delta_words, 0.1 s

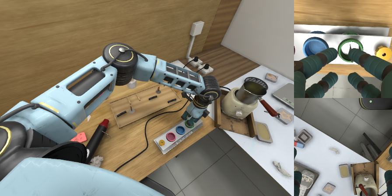R 464 155 -57, 0 100 0, -90 0 44, 112, tips 19 -66 131, 19 66 131, -19 66 131, -19 -66 131. L 211 529 286, 0 100 0, 82 0 57, 13, tips 18 14 131, 19 -15 131, -19 -15 131, -19 15 131. Base. Head 26 51. Camera 625, 0 78 62, 100 0 0

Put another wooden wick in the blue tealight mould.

R left 1 tipaway 0 L left 64 up 25 away 20 ccw 1 open 1t500500500i500500500m500500500r500499500 B500500500
